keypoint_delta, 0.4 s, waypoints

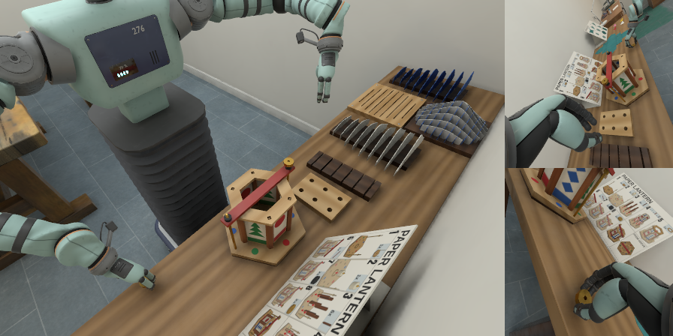R -328 666 223, 0 100 0, 93 0 -37, 20, tips 13 22 104, 20 54 105, 5 55 105. L 167 398 627, 0 100 0, 9 0 100, 13, tips 13 -27 104, 18 -52 106, 4 -52 105. Base. Camera 689, -5 74 67, 100 7 0

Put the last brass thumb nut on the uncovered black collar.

R564443500513500497486501508t500509498i499497500m500496499 L500500500500500496501500505t500501500i500500500m500500500
